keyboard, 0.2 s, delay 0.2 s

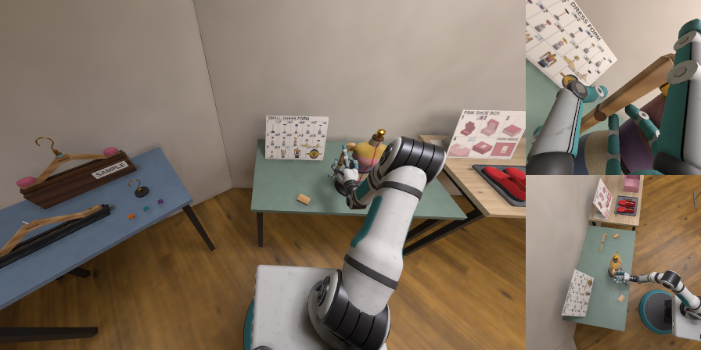R 427 664 674, 3 -2 100, 100 3 -3, 40, tips 0 -28 147, 113 -37 129, 16 22 147, -16 22 147, -112 -36 130. Base. Camera 897, 0 76 65, 100 0 0

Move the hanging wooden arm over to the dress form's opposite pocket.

> a7 r7 s18 k7 q1 l5 z6
